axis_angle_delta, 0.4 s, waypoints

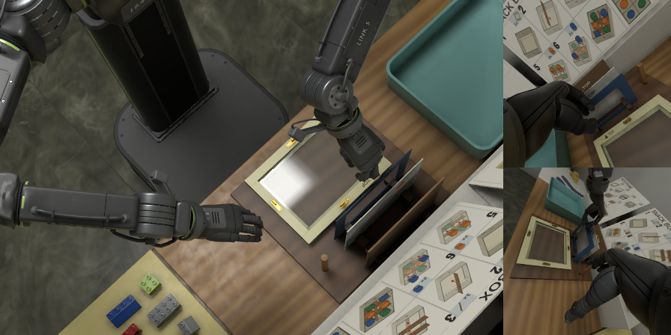R 498 -209 218, 0 0 -100, 57 82 0, 81, tips 13 -10 103, 18 89 104, 3 90 105, -11 90 102, -24 88 86. L 572 37 182, -5 0 -100, -100 0 5, 12, tips 13 -27 104, 20 -52 105, 5 -52 105, -9 -34 55, -18 -33 50. Base. Camera 860 -317 1457, -31 16 -94, 68 73 -10

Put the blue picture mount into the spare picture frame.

right position: 0.0 0.0 0.0; rotation: -0.07 0.01 -1.00 0.9
left position: 3.9 0.5 0.5; rotation: -0.05 -1.00 0.00 2.0; gripper: 1.3; thumb: 0.0 0.1 0.1; index: 0.0 0.0 0.0; middle: 0.0 -0.1 0.0; ring: 0.0 0.0 0.0; little: 0.1 0.0 0.0
base: 0.0 0.0 0.0
